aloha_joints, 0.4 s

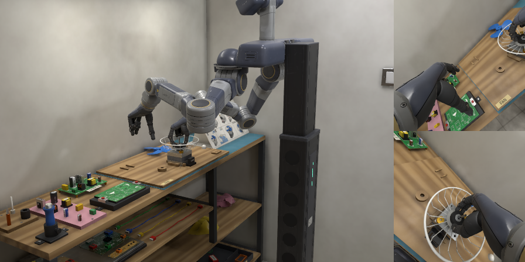R joints 9 37 -69 101 7 -89 52, 435 50 926, -1 0 -100, 97 23 -1, 34, tips 16 23 124, 24 71 126, 6 73 125, -10 40 61, -21 40 55. L joints 95 77 -84 118 76 -64 9, 409 335 1040, 0 -1 -100, -98 22 0, 96, tips 15 12 123, 24 -106 124, 6 -106 125, -10 -40 66, -21 -39 59. Torso joints 636. Base. Camera -680 1646 1476, 52 -82 -24, -85 -53 -2
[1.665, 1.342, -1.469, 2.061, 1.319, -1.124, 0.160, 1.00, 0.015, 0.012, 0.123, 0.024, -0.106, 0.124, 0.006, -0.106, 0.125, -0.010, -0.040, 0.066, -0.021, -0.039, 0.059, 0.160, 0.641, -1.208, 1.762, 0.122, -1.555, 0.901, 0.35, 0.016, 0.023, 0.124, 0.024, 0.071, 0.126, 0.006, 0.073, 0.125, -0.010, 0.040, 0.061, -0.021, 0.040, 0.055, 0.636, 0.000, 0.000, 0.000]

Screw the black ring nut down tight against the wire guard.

[1.664, 1.342, -1.470, 2.066, 1.316, -1.124, 0.166, 1.00, 0.015, 0.012, 0.123, 0.023, -0.106, 0.124, 0.006, -0.106, 0.126, -0.010, -0.040, 0.066, -0.021, -0.039, 0.059, -0.181, 0.702, -1.024, 1.568, -0.057, -1.934, 1.488, 0.20, 0.015, 0.037, 0.121, 0.023, 0.064, 0.124, 0.006, 0.064, 0.123, -0.010, 0.041, 0.057, -0.021, 0.041, 0.052, 0.637, 0.000, 0.000, 0.000]
